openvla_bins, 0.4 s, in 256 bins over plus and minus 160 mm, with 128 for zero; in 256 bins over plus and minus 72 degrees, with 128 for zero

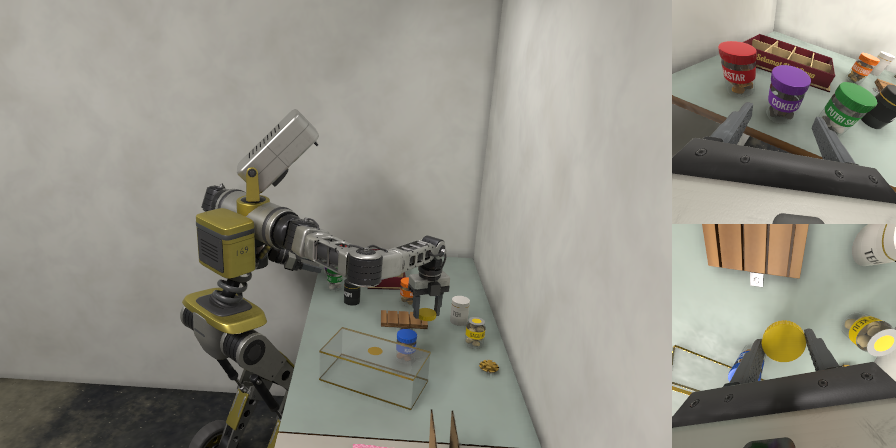R 269 263 1692, -2 94 35, 96 -8 26, 56. L -73 151 2125, 92 28 26, 16 35 -92, 84. Base. Camera 938, 2 -94 -35

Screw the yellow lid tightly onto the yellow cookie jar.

190 106 119 129 57 102 105 128 128 128 128 128 128 194 128 128 128
